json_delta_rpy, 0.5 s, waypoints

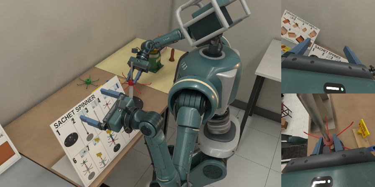R 410 -117 159, 13 78 -61, 99 -16 1, 31. L 338 416 405, 98 -16 -7, -13 -95 29, 110. Base. Camera -36 1087 1004, 25 -77 -58, -94 -34 5

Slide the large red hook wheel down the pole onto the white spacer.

{"right": {"position": {"x": 0.0, "y": 0.1, "z": -2.7}, "grip": 0.46}, "base": {"forward": 0.0, "left": 0.2, "turn_left": 0.0}}
